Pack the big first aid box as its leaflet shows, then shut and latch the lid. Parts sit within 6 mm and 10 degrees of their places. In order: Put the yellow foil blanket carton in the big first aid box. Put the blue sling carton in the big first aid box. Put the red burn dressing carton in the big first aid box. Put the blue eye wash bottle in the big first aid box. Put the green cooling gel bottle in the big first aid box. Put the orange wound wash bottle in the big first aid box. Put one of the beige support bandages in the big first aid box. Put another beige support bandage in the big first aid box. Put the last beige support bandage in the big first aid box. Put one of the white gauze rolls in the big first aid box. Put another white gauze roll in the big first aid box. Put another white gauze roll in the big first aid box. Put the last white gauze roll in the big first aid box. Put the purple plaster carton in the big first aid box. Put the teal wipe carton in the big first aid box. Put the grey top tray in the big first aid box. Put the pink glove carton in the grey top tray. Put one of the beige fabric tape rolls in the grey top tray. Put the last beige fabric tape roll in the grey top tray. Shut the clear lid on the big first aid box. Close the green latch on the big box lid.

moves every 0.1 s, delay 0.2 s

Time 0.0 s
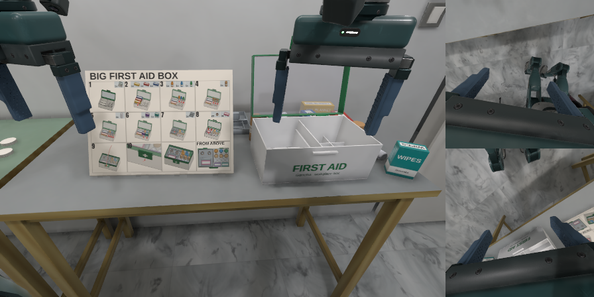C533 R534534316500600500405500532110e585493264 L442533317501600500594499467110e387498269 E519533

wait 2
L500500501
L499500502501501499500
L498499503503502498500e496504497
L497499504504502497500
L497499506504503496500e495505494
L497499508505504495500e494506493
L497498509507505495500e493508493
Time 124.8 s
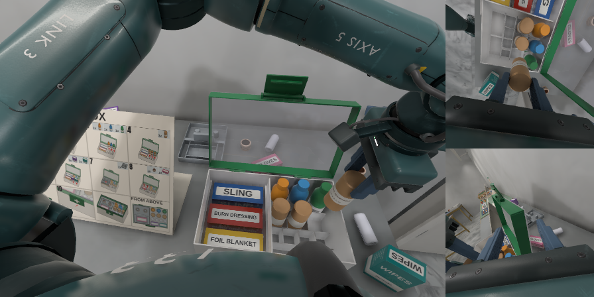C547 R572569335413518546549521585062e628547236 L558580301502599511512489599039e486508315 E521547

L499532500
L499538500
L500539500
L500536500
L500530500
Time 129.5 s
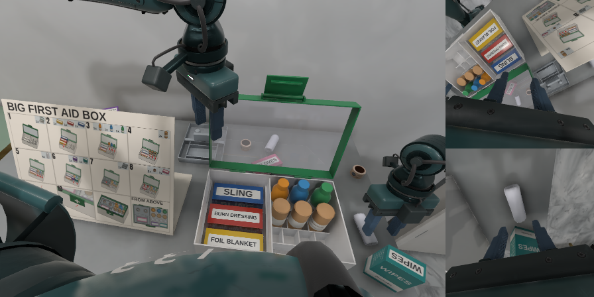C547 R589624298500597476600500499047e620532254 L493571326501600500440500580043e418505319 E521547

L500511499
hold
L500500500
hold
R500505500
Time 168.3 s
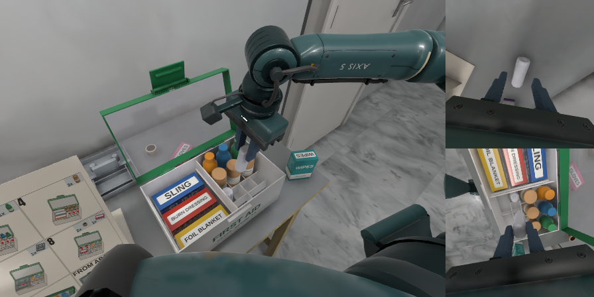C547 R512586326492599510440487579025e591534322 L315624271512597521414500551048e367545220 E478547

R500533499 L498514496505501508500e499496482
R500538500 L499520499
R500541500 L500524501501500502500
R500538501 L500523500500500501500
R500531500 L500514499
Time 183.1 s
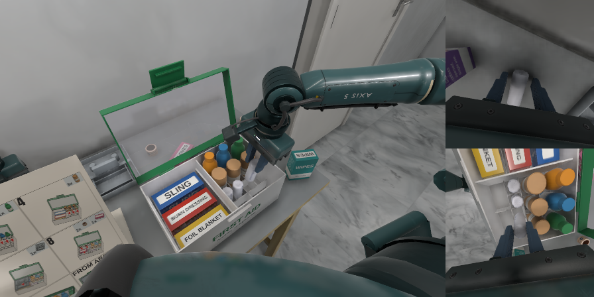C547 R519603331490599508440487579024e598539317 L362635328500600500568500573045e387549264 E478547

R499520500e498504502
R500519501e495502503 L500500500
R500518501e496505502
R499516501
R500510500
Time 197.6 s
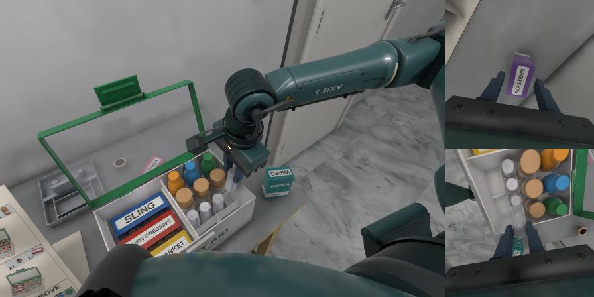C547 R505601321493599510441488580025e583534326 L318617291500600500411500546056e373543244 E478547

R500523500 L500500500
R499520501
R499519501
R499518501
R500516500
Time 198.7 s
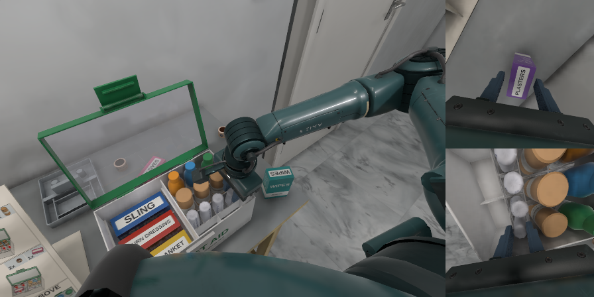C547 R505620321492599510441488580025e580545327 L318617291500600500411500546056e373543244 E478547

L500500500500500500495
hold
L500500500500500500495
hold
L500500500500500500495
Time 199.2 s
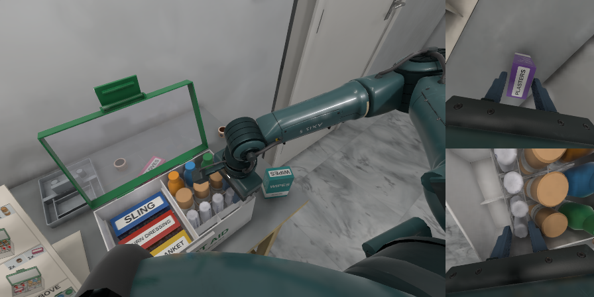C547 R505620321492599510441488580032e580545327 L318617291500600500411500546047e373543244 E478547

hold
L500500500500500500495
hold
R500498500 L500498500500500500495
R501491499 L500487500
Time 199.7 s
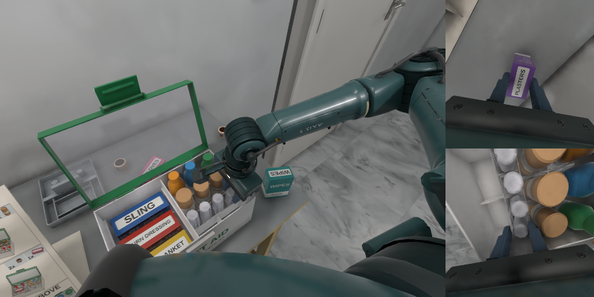C547 R505620321492599510441488580032e580545327 L318617291500600500411500546037e373543244 E478547

R501482499 L500474500
R501473499e505485499 L500459500
R501466499 L500450500
R501458500499501500500 L503446500499506500500
R504455501499503498500 L507450499499512499500
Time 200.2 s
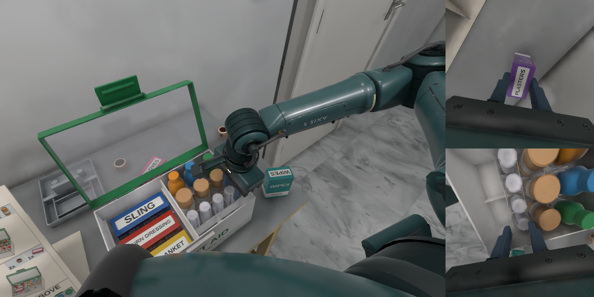C547 R505614321492599510441487580032e582542326 L318608291500600500411500546036e372538241 E478547

R515462506498511494500 L516455501499521499500
R528477510497519490500e508484495 L525460502499526499500e496482480
R540496515498522488500 L533463503499528498500
R545510518499522487500 L538465503499528498500
R547519518500520488500 L542466503499527498500
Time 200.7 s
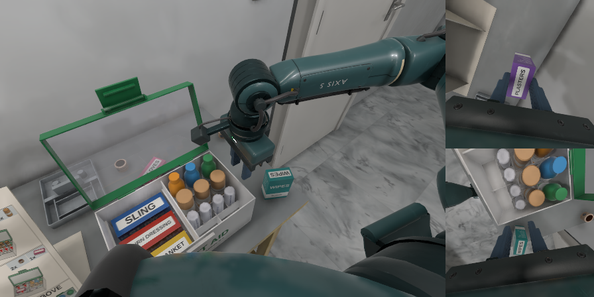C547 R512595323501600508453494588032e586533325 L325583292500600499427501569036e371525233 E478547

R545521518501517490500 L544468504499526498500
R537519514501512493500 L545471504499526498500
R528515511501508495500 L546473504499526498500
R516509506500504497500 L548474504499525497500e504485496
R506503503 L550475504499525497500e505484499
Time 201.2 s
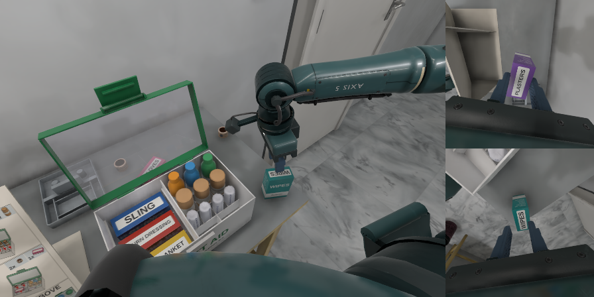C547 R534602332521598504483500599032e595535319 L346565293501600498468502595036e370518224 E478547

L551477505499525497500e505486502
L551479505499526497500
L552481505500526497500
L552484505500525497500
L553485504500525497500
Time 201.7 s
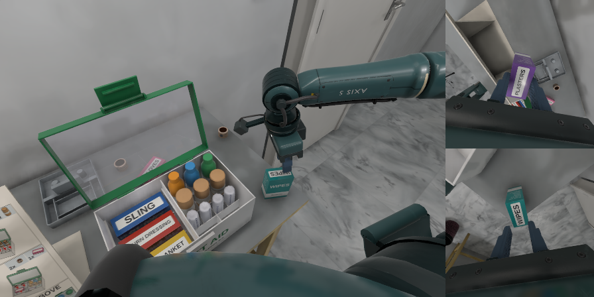C547 R538605333524597503487500599032e597536318 L372552295503600496515504599036e372511224 E478547

L554487504500525497500e508488514
L553489505500525497500e510486516
L553491505500525497500e511487518
L554493505500526497500e511490521
L554496505500526497500e513490523
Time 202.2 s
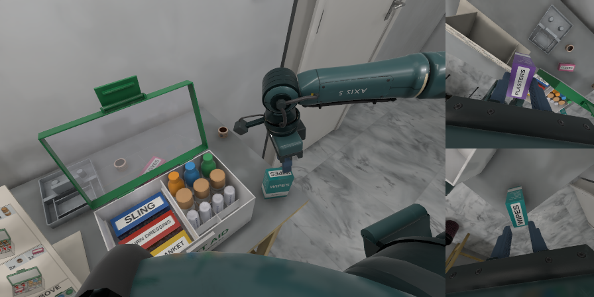C547 R538605333524597503487500599032e597536318 L397545296504600494553502585036e376505229 E478547

L555498505501526497500
L554500504501526497500
L554502504501526497500
L553504504500526497500e519494529
L553507504501526497500e521495529
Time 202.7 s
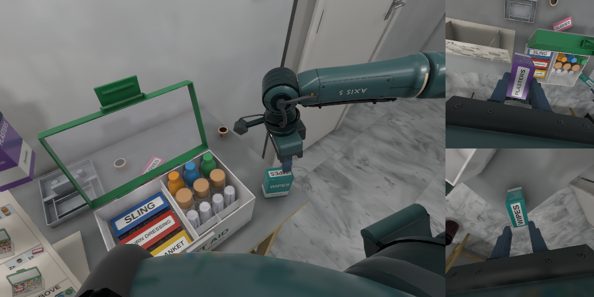C547 R538605333524597503487500599032e597536318 L428542299506600493589498546036e383500242 E478547

L553509504501526496500e523498530
L551512504501526496500e524502531
L550514505501527496500e526504531
L550517504501527497500e526511534
L549519504501528496500
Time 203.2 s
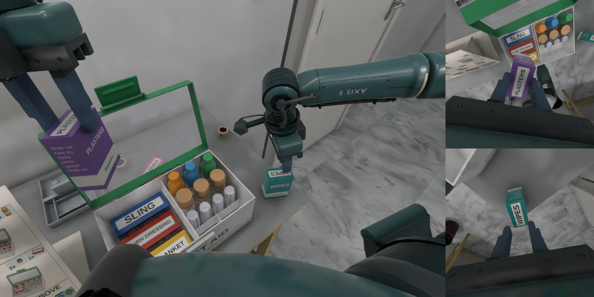C547 R538605333524597503487500599032e597536318 L455547300507599491600493500036e394499257 E478547

L546522504501528496500
L544525503502529496500
L540528502502530496500
L533530502502529495500
L522536502502525496500e514522515
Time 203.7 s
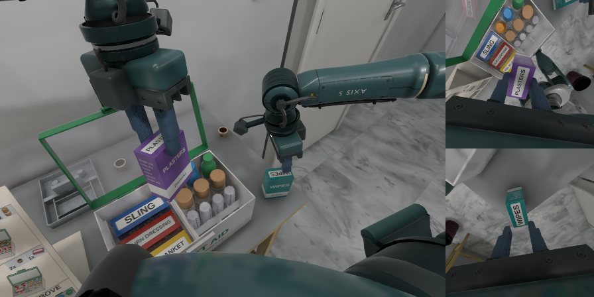C547 R538605333524597503487500599032e597536318 L480557302508599489586487451036e409506274 E478547

L512541501501519497500e508522511
L504540500501511498500e502520507
L501532500
L499518500
L500507499
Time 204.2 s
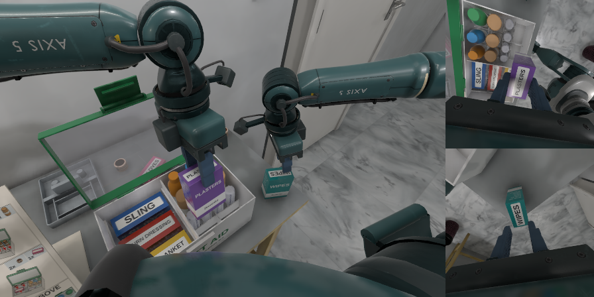C547 R538605333524597503487500599032e597536317 L491576303510599487560484421036e416518282 E478547

hold
L500500500
R500501500500500500524 L500501500
R499508500 L500509499500501500500
R499516500 L500520497501501499500
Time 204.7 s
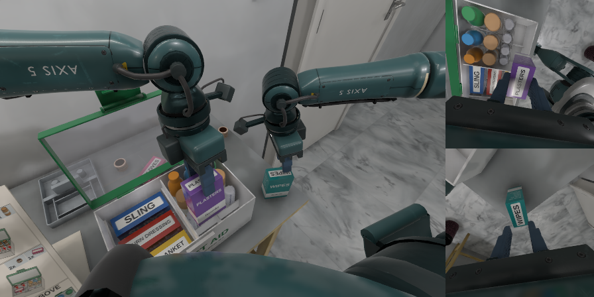C547 R538605333524597503487500599032e597536317 L491581303510599488560484421036e416520282 E478547

R498520499500501499500e494504505 L500531498
R498521500e494502505 L500537499
R499520500e495505503 L500539500e501512503
R500519500 L500537500e504518504
R500512500 L500530500
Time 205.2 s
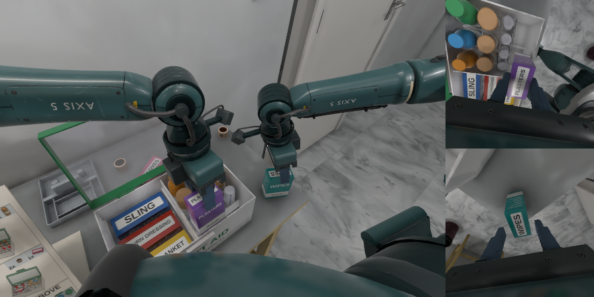C547 R537613333525597503488501599056e595537319 L491594302511599489559484421036e415526284 E478547

L500525498
R500500500 L500520499500500500500
L501519499
L501518499
L501516499
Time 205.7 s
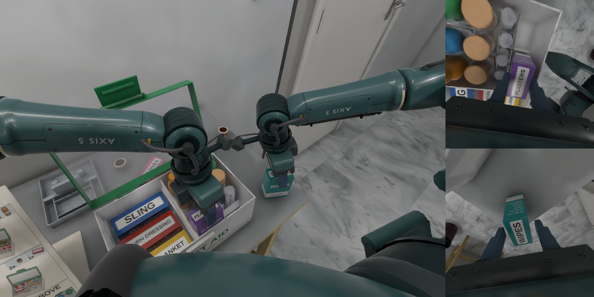C547 R537617333524597503488500599056e594540320 L491609302511599488559484421036e417534285 E478547

L501510499
hold
hold
hold
R500500500500500500495 L500500500500500500510
L500500500500500500505
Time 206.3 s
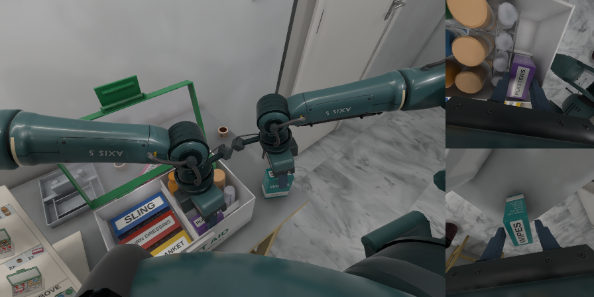C547 R537617333524597503488500599056e594540320 L492614301511599489559485421036e418538285 E478547

hold
hold
hold
R500500500500500500495
hold
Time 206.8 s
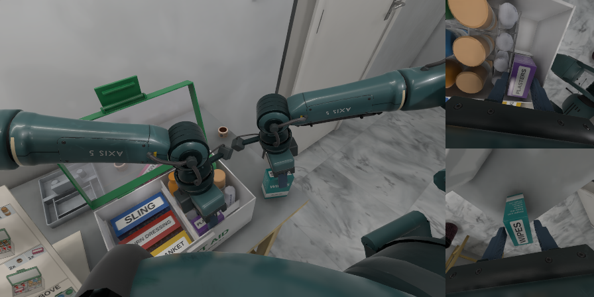C547 R537617333524597503488500599051e594540320 L492614301511599489559485421041e418538285 E478547

R500500500500500500495
hold
R500500500500500500495
hold
R500500500500500500495
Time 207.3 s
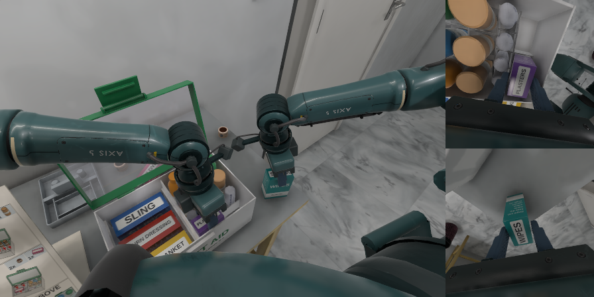C547 R537617333524597503488500599038e594540320 L492614301511599489559485421041e418538285 E478547

hold
R500500500500500500495
R500493500 L500495500
R500482500501501501500 L500486500
R499473500501508502500 L500475500
R497470498502518503500 L500467500
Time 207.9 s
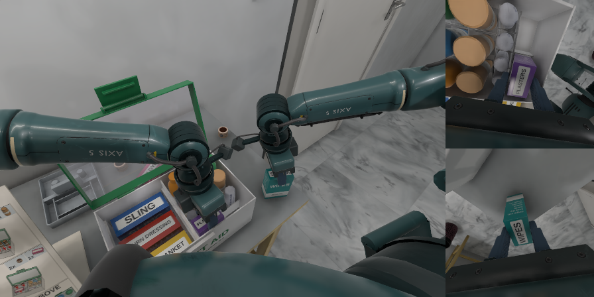C547 R537617333524597503488500599036e594540320 L492614301511599489559484421041e418537285 E478547

R494469497503527503500e503488497 L500458500
R493468496503532504500e503487497 L501449500
R491468494502533504500 L501442500
R490470493502534504500 L501440501e498469493
R489473493502534503500 L500440501e500469492
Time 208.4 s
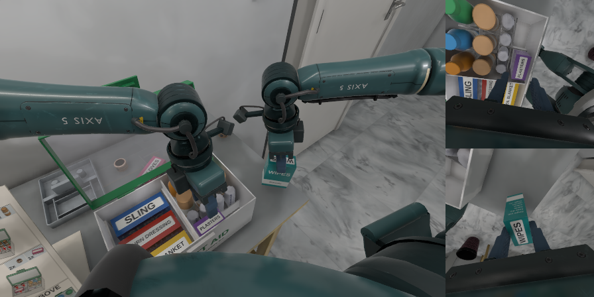C547 R535601332519598499523496597036e597535317 L492595301511599489559485421041e416527284 E478547

R488475493501535502500 L500440501e502470492
R487478492500535502500 L495442502499495501500e500472490
R486481492500535502500 L484448505499486502500e495473487
R485484492500536501500 L471456509499479503500
R484487491499536501500 L462463512499478504500
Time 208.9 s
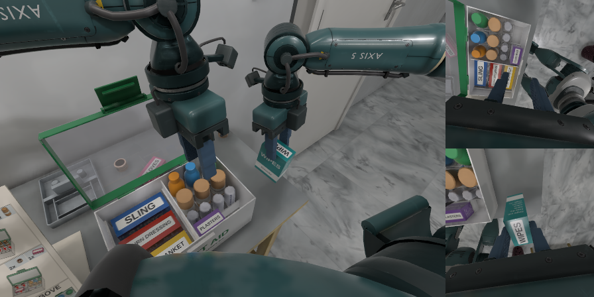C547 R530588329512599493571496570036e597530317 L492566302511599489559485421041e416511280 E478547

R484491491498536500500 L455471515499479504500
R485493491497535500500 L450479516500479504500
R484496490497536500500e494494503 L447487517500479503500e476495481
R482498489496536499500 L445494517500479503500e477498481
R482500489495535498500 L445502517500480503500e478503484
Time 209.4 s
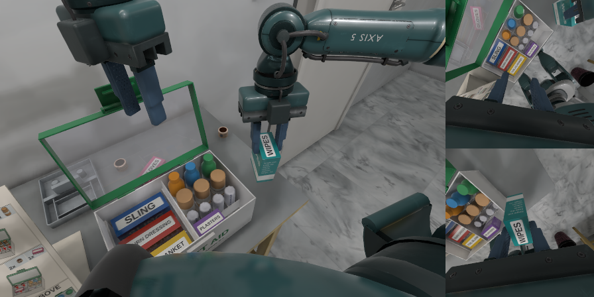C547 R522581324503599485600498507036e594528319 L471545308508599491586488450041e406503270 E478547

R482502489495535498500 L445509517500481503500e479507486
R480503488495535498500 L446516517500481503500
R480503487494534497500 L448521516501482503500
R481501489494530497500 L450526515501482503500
R484499491495524497500 L451530515501483503500
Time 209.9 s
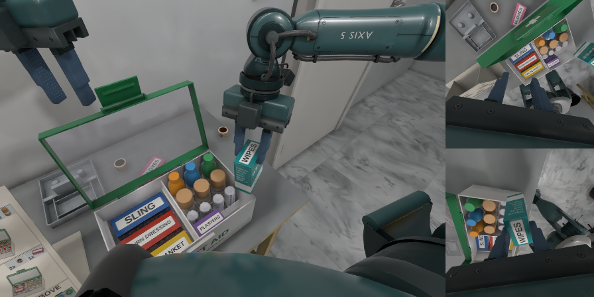C547 R512581318494597479584494446036e590526321 L442547318506600494599493484041e394505262 E478547

R489499494497515498500 L454534514501483503500
R495499497 L456537514501484502500
R499500499499502500500 L458540513501484502500e491516497
L461542512501485502500
L463544511501485502500
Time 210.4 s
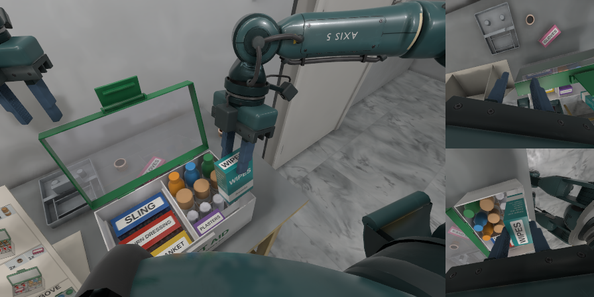C547 R505581314489596475559486421036e586525324 L417564326504600496599497516041e386514259 E478547

L465547511501485502500
L468549510502485502500
L471551509502484502500
L477552507502485502500
L486554505501488501500
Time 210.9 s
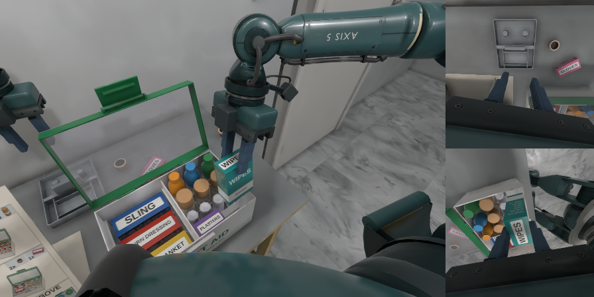C547 R505581313489596474559485420036e586526323 L398588332502600498590499543041e384525259 E478547

L494550502501492501500e504520507
L498541501
L500526500
hold
L500502500
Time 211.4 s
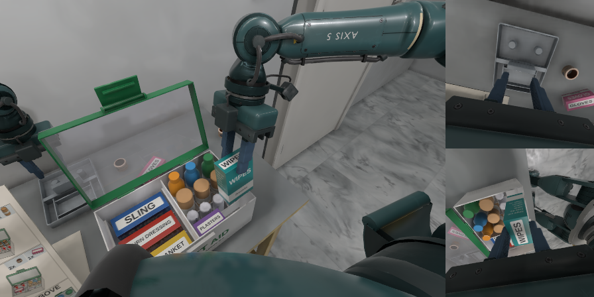C547 R505581313489596474559485420036e586526323 L391613334500600500581500559041e385537263 E478547

hold
hold
R501510499 L501503501500500500540
R501521498501500501500 L501506501500499500540
R501532499 L502507501500499500540
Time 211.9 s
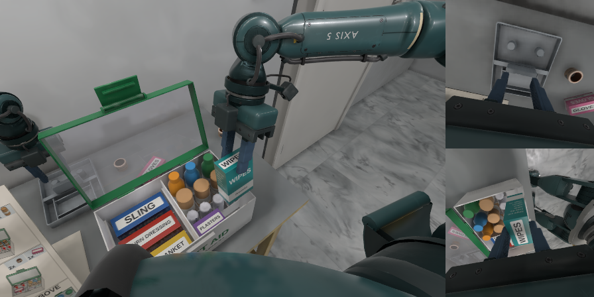C547 R505581314489596474559485420036e586526323 L391616334500600500581500559041e385538263 E478547

R501538500e499511502 L502507501500499500538
R501539500 L501507501
R501537500 L501508501
R500530499500499500500 L501510501
R501525499 L501514501
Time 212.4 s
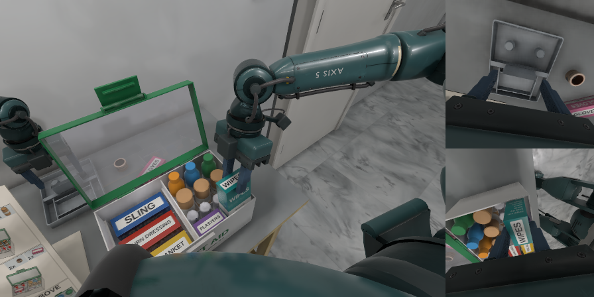C547 R505599313488596475559486420036e586531324 L392620335500600500580500560085e386540264 E478547

R500521500 L500518500
R501520500 L500518500
R501518499 L500512500
R501516499
R500510499
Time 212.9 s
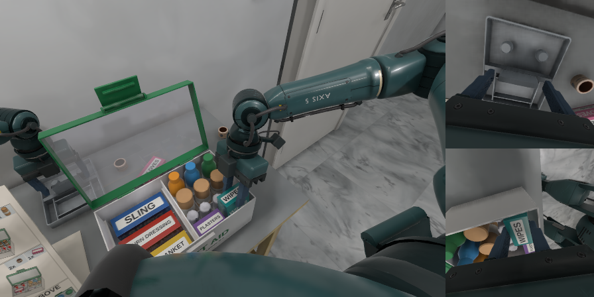C547 R506612313488596474560486421036e584537325 L393628335500600500580500560092e388544265 E478547

R500503500
hold
hold
R500500500500500500510 L500500500500500500495
R500500500500500500505
L500500500500500500495
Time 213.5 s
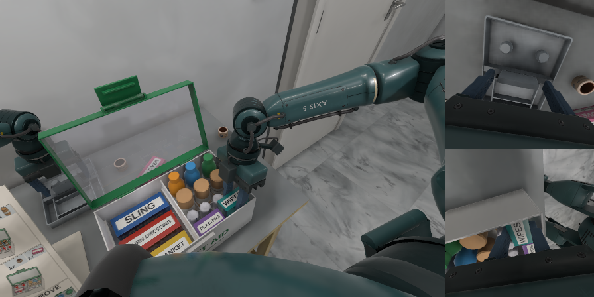C547 R506615313488596475559486421036e583539326 L392628335500600500580500560092e388545265 E478547

hold
L500500500500500500495
hold
L500500500500500500495
hold
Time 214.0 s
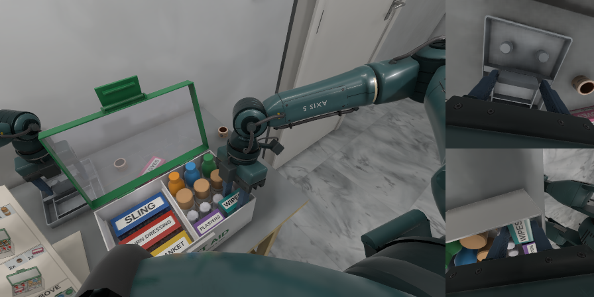C547 R506615313488596475559486421041e583539326 L392628335500600500580500560078e388545265 E478547

L500500500500500500495
hold
L500500500500500500495
hold
hold
